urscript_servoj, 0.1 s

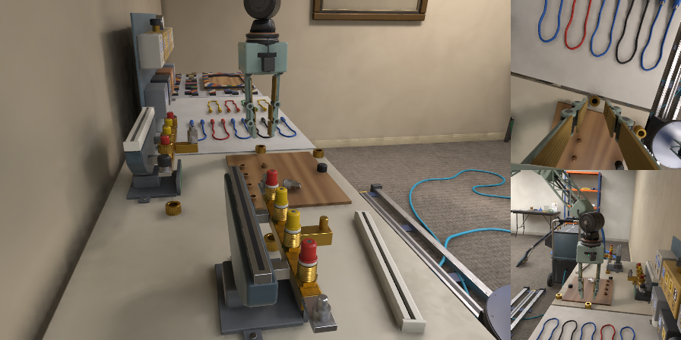R joints 22 63 70 1 48 60, 934 -357 75, -1 2 -100, -99 -13 1, 43. Torso joints 191. Base. Camera 1117 659 379, -15 -91 -39, -99 16 1
servoj([0.3796, 1.0951, 1.2139, 0.0143, 0.8462, 1.0490])
rq_move(193)
set_torso([0.191])
set_base([0.000, 0.000, 0.0000])

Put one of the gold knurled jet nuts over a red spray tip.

servoj([0.3766, 1.0928, 1.2296, 0.0000, 0.8187, 1.0618])
